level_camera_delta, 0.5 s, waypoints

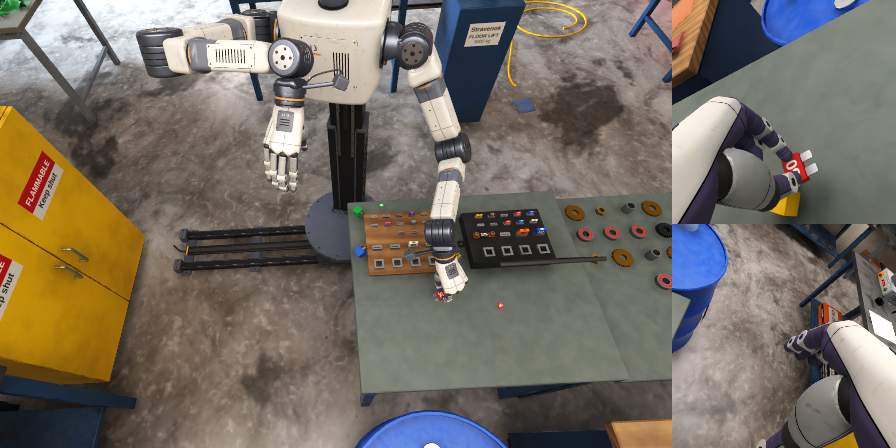R -111 639 524, 0 100 0, -22 0 -98, 96, tips 15 -12 123, 21 106 124, 4 106 125, -13 107 122, -28 104 102. L 277 1074 381, 0 100 0, -40 0 92, 1, tips 15 -39 125, 16 -65 126, 6 -45 63, -10 -43 56, -22 -42 51. Base. Camera 2019, -3 86 50, 100 4 0

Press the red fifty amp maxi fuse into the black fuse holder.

R500500500 L421528538500536501499t501485495i502515495r500500500l500500500 B500500500
